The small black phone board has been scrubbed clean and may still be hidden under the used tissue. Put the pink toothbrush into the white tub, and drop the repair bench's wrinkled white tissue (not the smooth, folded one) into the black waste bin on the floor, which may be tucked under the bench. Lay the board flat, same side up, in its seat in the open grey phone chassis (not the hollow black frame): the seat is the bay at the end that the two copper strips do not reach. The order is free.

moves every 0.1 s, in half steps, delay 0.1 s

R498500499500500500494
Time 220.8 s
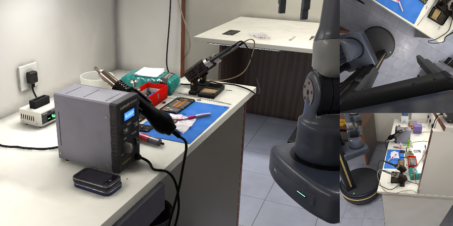C521 R592556600501600501470500595110e597497516

R487512501499498502500
R468528504498496504485
R449546507498496506500
R433562509497494507489
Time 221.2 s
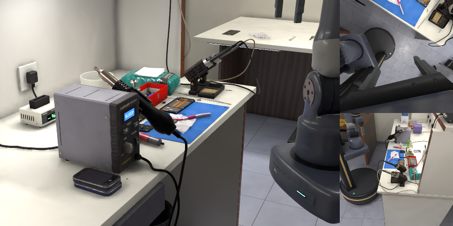C521 R584563601497600499468500595090e597497518

R424570510497492507500
R422572511496492509489
R424568510496492509500
R424568510496492509490
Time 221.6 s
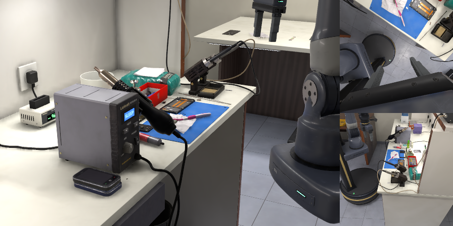C521 R569577603492600496462501593075e594497527

R424568510498494510500
R423570509498494510490
R424568510497492507500
R424568512497492507491
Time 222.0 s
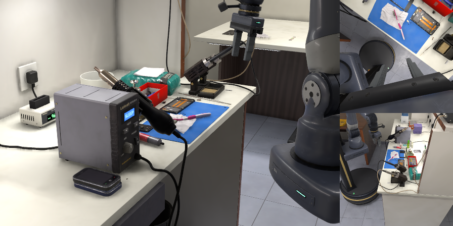C521 R550595606486599492456501590052e588500539

R424570510496492509500
R429572509496494509495
R435576510499494508500
R440582508499494508500
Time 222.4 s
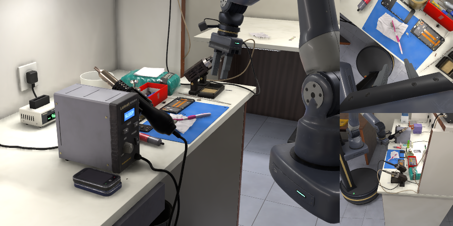C521 R536609607481598489452501588043e579505551

R456578506498496506500
R471570503498496504500
R484550502500498504500
R492534499
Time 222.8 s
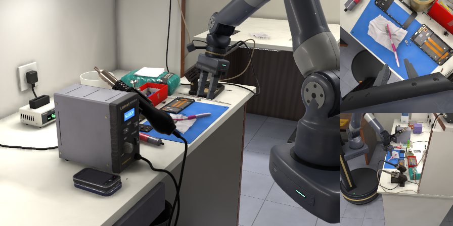C521 R529625608478597487450500586043e572512561

R496522498499500502500
R496514498
hold
R500500500
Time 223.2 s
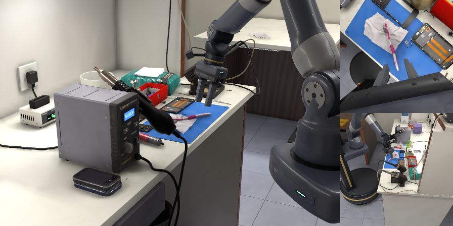C521 R528628608478597487449500586043e571514563

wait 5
R501498498
hold
hold
R499502497500500500494
R500512496
R498526495500502500489
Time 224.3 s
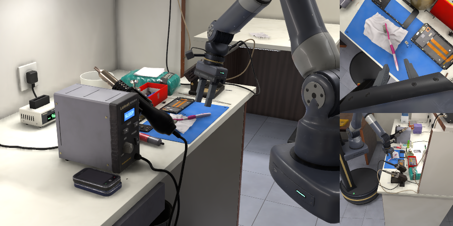C521 R528629608478597487449500586043e570514563

R499536493500504500500
R499538493
R500532496
R501524498
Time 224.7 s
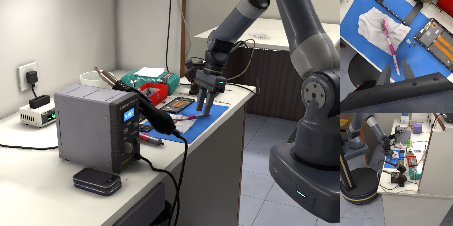C521 R528637607477597487451500587032e568517566

hold
R500502500
R500500500500502500468
hold
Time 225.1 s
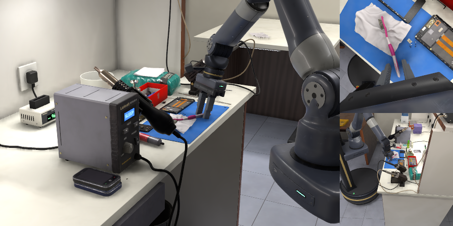C521 R528638607477597487452500588024e567518567

hold
hold
hold
hold
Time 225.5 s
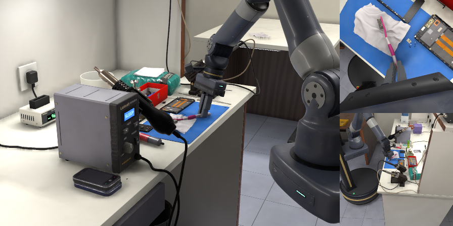C521 R528638607477597487452500588007e568518567

hold
hold
R498472499503498499500
R496440500503494497500
R489416506508482490500
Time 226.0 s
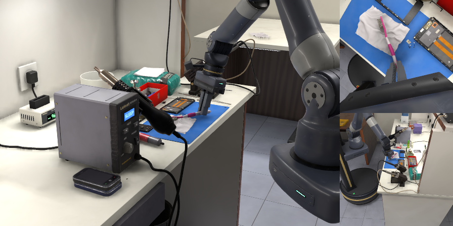C521 R527630607480597488448499586007e569515564

R480402511515470485500
R475398513518464482500
R473398517519462480500
R466402520522460479500
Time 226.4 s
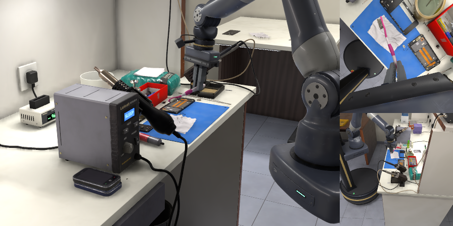C521 R521607611496600499427497568007e569509554

R458410524525458482500
R450424527526458485500
R442436530527458487500
R434448533529460488500
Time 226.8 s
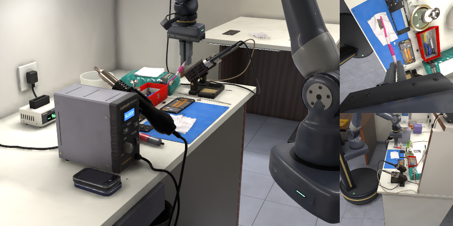C521 R509591617504598520409496540007e564509549

R428456537530458491500
R420466540531458493500
R417472539532460496500
R411476541531458498500
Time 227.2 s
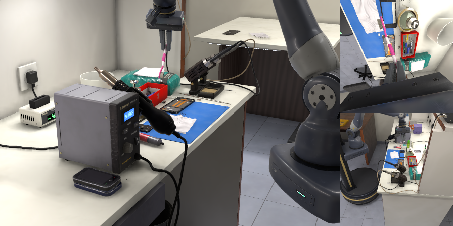C521 R491584626500590543400496509007e557513549

R406480543531458498500
R402482544532458500500
R398484542532458502500
R395488543530460506500
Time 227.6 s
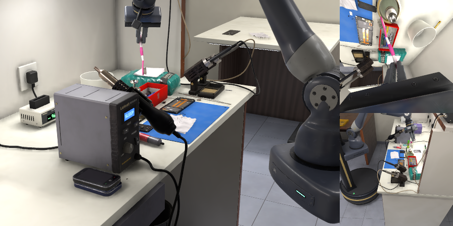C521 R472580634486580559402498480007e547519551

R392492546527462507500
R393494544527464509500
R396496541524466510500
R410498534520470510500
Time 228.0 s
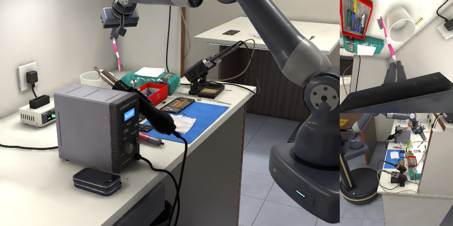C521 R448579644465566566411499454007e537531557

R428498528516476509500
R450496520512482507500
R465498516508488506500
R484498508505494504500
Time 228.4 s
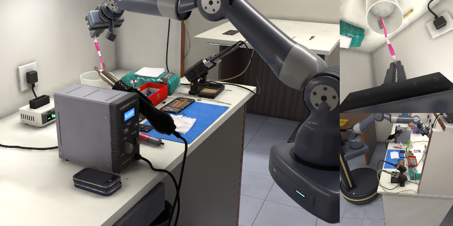C521 R435579649452558566419501441007e532541561

hold
hold
hold
R501498498
R501508498
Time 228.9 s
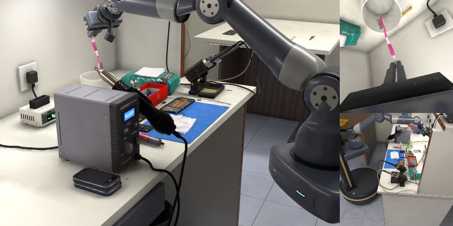C521 R435579649452557566419500441007e532542561

R501528498
R502548501
R502564501
R502574501
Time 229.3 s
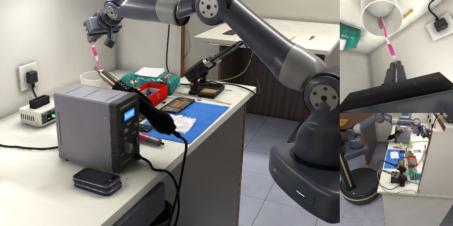C521 R434589649452557566419500441007e531544562

R499576502
R499566502
R502556501
R503542499
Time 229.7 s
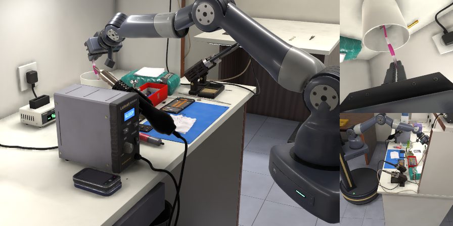C521 R434603650452557566419500441007e529549564

R503530499
R501516498
hold
hold
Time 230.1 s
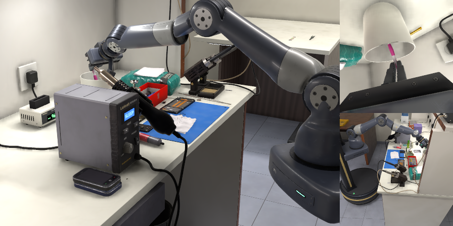C521 R434609650452557566419500441007e528551564

hold
R503498499
R503498499500500500527
hold
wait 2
